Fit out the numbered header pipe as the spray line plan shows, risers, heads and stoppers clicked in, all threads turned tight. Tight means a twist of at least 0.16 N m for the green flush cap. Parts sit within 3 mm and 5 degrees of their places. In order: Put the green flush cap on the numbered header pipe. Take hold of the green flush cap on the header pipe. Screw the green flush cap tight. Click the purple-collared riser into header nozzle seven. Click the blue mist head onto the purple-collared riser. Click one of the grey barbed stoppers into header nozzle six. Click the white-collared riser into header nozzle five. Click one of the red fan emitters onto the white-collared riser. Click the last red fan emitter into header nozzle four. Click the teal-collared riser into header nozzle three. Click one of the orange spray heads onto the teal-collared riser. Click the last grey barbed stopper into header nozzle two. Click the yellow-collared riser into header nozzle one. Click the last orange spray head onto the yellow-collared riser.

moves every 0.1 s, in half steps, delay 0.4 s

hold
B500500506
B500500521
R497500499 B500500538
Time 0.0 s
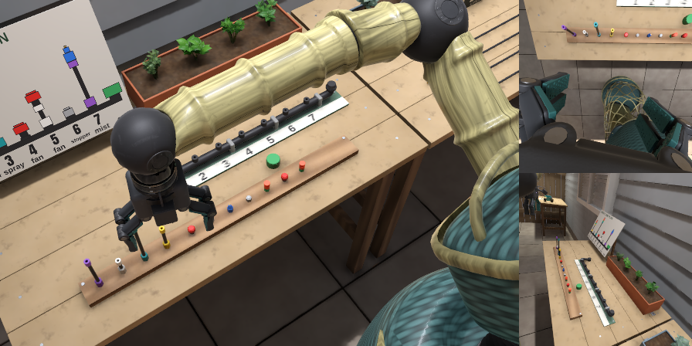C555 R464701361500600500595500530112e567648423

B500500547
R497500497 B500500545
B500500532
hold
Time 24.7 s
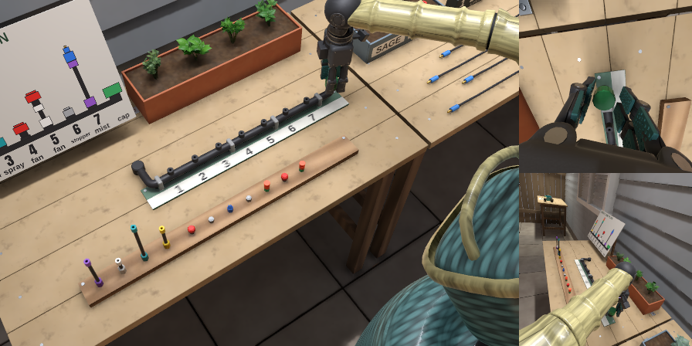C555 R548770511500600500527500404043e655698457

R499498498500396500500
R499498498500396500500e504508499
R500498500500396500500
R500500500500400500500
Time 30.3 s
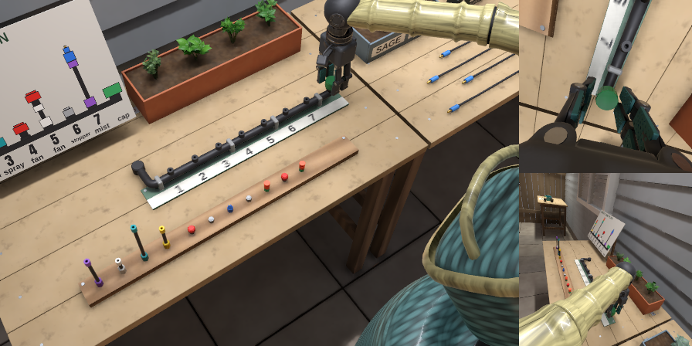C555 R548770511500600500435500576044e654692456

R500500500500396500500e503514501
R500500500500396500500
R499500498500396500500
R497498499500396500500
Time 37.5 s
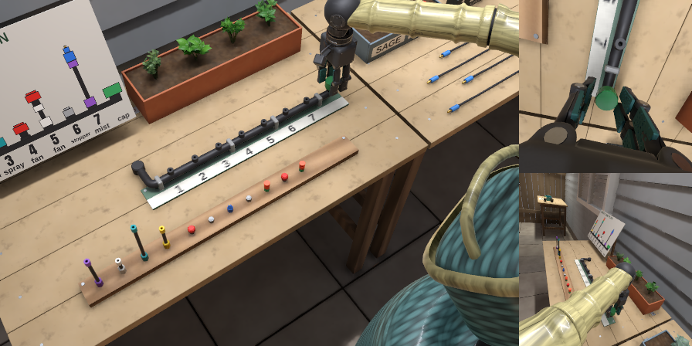C555 R548771511500600500449500586043e654693456

R494466494502470499500
R488472487503462501500
R481476481503460501500
R473480475502462499500
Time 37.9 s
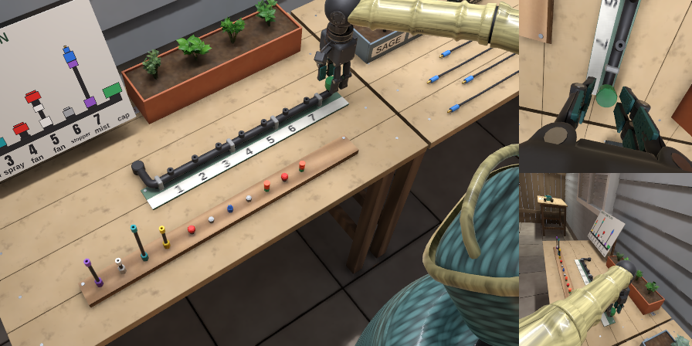C555 R548767511500600500445500584043e654692456

R470482470502462499500
R464484465502462499500
R460484460503462501500
R457484457503462501500
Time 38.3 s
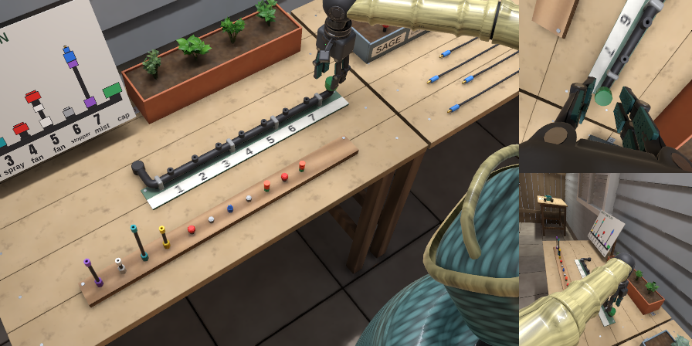C555 R545762508499600502425498566043e654690456

R455486456502460499500e478498505
R455486456502460499500e476500505
R455488456502462499500
R455488456502462499500
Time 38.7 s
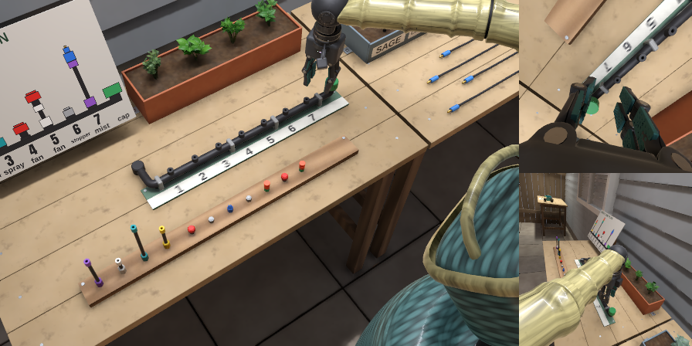C555 R537758500498600503409497542043e651687456

R455486456502462499500
R455488456503462501500
R455488457503462501500
R455488457504462499500
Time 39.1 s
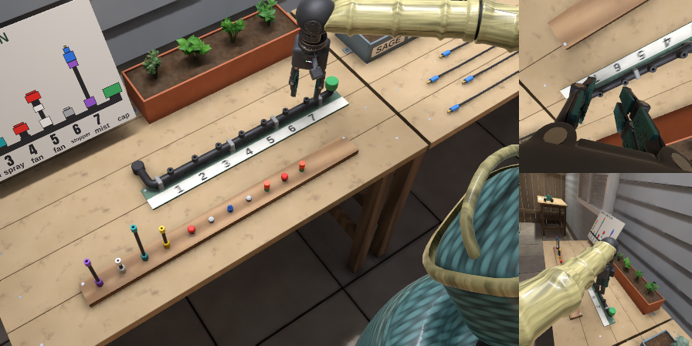C555 R527756490498600504401497514043e646686457

R455486456504462499500e466498504
R455486456502460499500
R457488457502462499500
R457488457504462499500
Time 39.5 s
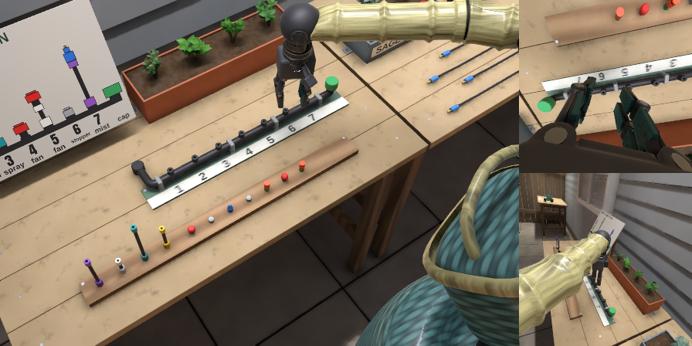C555 R518753481496600505401497485043e639684458

R455486456504460499500
R453486456504460499500
R455486457504462499500
R455486457504462499500
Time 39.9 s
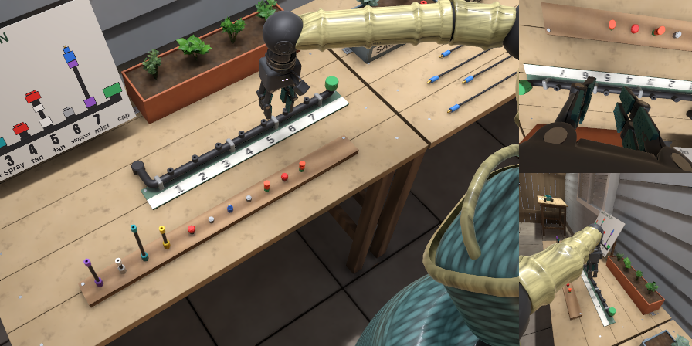C555 R509750472495600507409499458043e632683458

R455486457503462497500e460498500
R455488456503462497500
R455488457504462499500
R457486457504462499500
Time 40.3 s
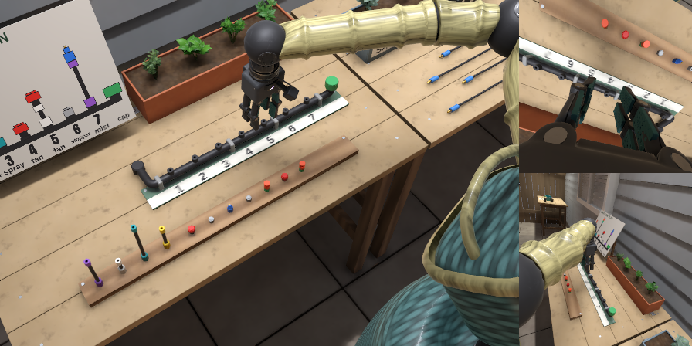C555 R499748462494600508426501433043e624681458

R457486455503462497500
R455486456503462497500
R455486456504462499500
R457486457506462498500
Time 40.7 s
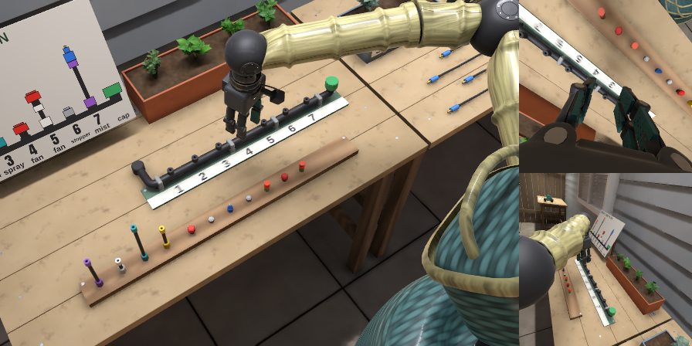C555 R490745453494599509448505415043e614680458

R457486457505462496500e454500493
R455488456505462496500e451500492
R455490457503462497500
R455488456503460497500
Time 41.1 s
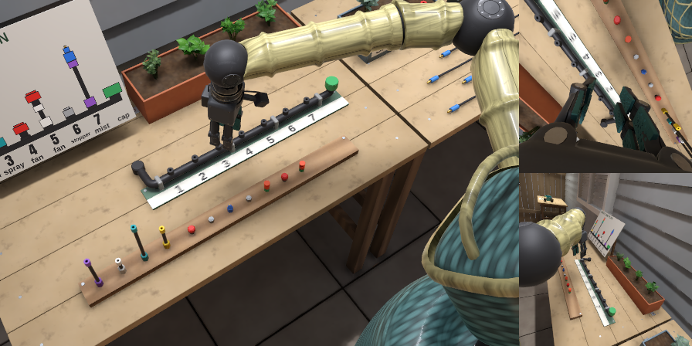C555 R480742444493599510474508404043e604677457

R455486456505460496500
R455488457506462498500
R455488457506462498500
R457488455505462496500
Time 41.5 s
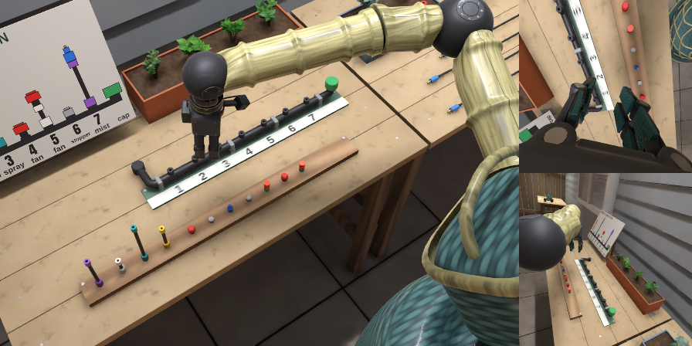C555 R471739434492599512503512401043e594676455

R457488455505462496500
R455490456505462496500e450502482
R455490457505462496500
R457492457505462496500
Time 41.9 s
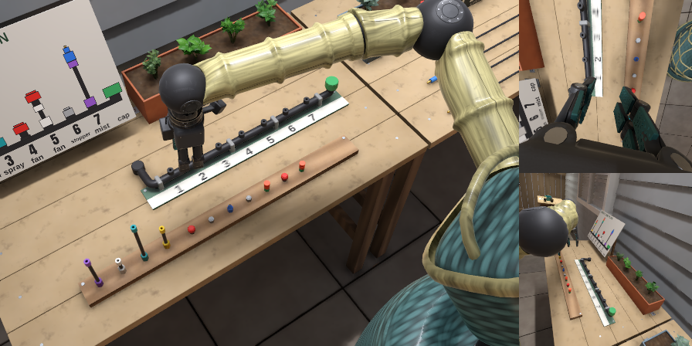C555 R461737425491599513532515406043e583675451

R457490457505462496500
R455490456505462496500
R455492456507462496500
R455494456507464496500
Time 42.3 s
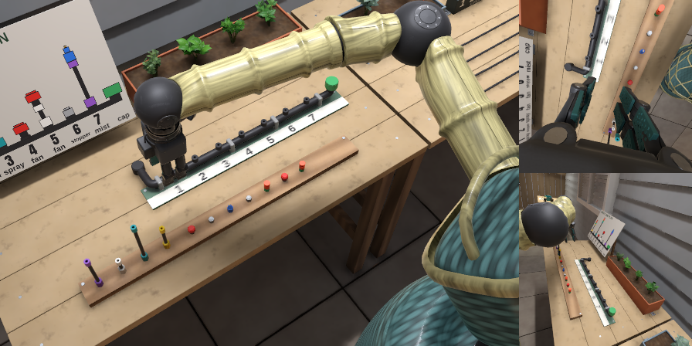C555 R452734416491599514557517420043e573674447

R455494456505462496500
R455494456505462496500
R457494455507462496500
R457496457507462496500
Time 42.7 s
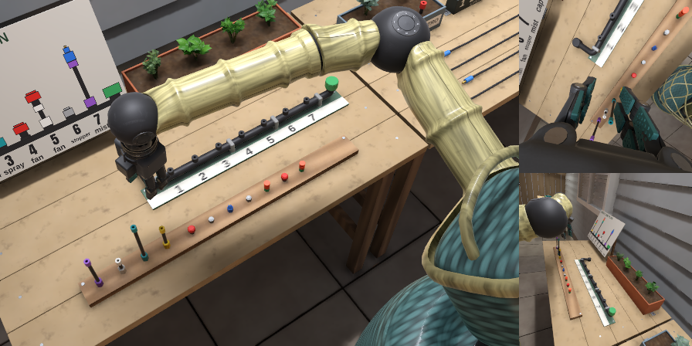C555 R442733406490598516578518440043e562673442

R455498457506462494500
R455502457506464494500e450510467
R455504456507464496500
R457508455507462496500
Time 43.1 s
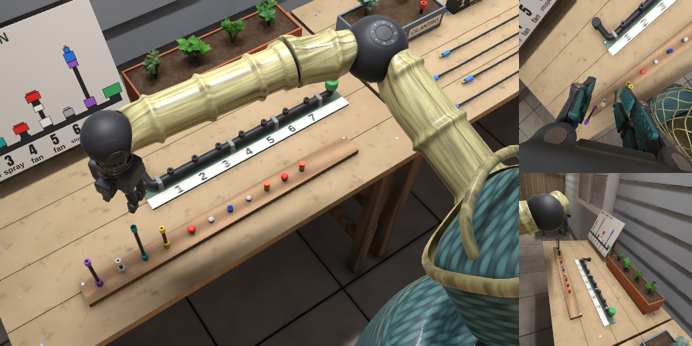C555 R433732396489598517592517465043e551672435

R457512457507462496500
R460518460506462494500
R465524467506462494500
R472530471507462496500
